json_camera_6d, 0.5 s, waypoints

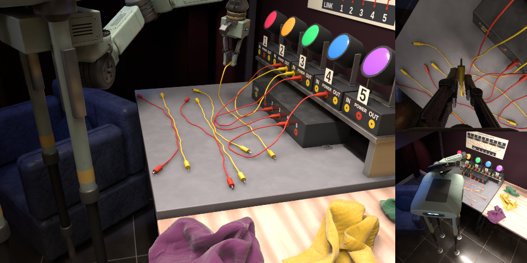R 118 -252 1271, -6 83 56, 82 36 -45, 12. Base. Camera 516, 0 -90 -44
{"arm": {"position": [0.118, -0.252, 1.271], "rotation": [0.576, -0.428, 0.696, 0.815, 0.361, -0.453], "gripper": 0.012}, "base": [0.000, 0.000, 0.000]}

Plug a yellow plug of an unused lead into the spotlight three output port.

{"arm": {"position": [0.227, -0.188, 1.160], "rotation": [0.940, -0.216, 0.265, 0.341, 0.610, -0.715], "gripper": 0.000}, "base": [0.000, 0.000, 0.000]}
